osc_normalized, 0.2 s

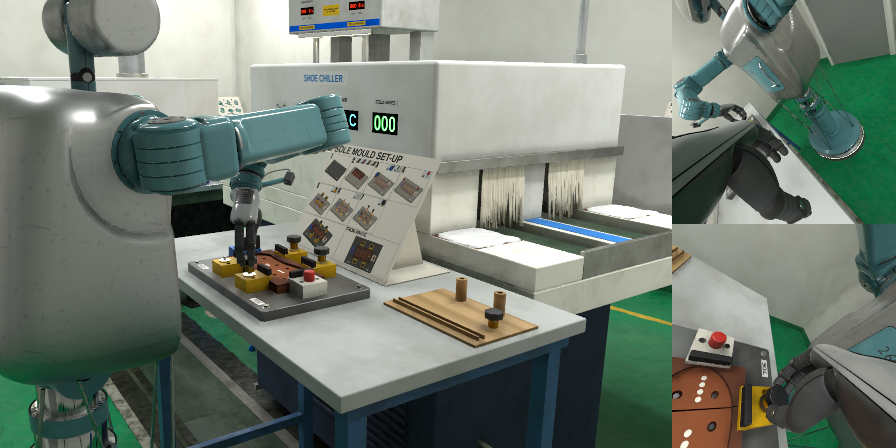R 362 -58 87, 0 0 -100, -80 -60 0, 23, tips 15 28 124, 25 66 125, 6 66 125. L 418 423 152, 0 0 -100, 43 90 0, 64, tips 15 -7 124, 21 -87 126, 4 -86 125. Base. Camera -454 -997 442, 74 64 -23, 66 -75 1

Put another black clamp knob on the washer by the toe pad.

[0.000, 0.000, 0.000, -0.007, 0.004, -0.689, 0.82, 0.000, 0.000, 0.000, 0.000, 0.000, 0.000, 0.000, 0.000, 0.000, 0.000, 0.000, 0.000, 0.000, 0.000, 0.000, -0.35, 0.000, 0.000, 0.000, 0.000, 0.000, 0.000, 0.000, 0.000, 0.000, 0.000, 0.000, 0.000]
